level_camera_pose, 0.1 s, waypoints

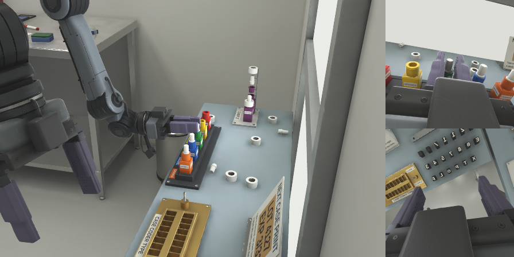R -160 314 398, 30 94 -17, -49 0 -87, 94. L 9 495 977, 97 -9 -23, -23 -1 -97, 20. Base. Camera 586, 0 46 89, 100 -1 0
R460579349530594483451500413094 L502624494597491477477499403020 B500500500

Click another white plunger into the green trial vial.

R460579350 L502624494597491477477499403024
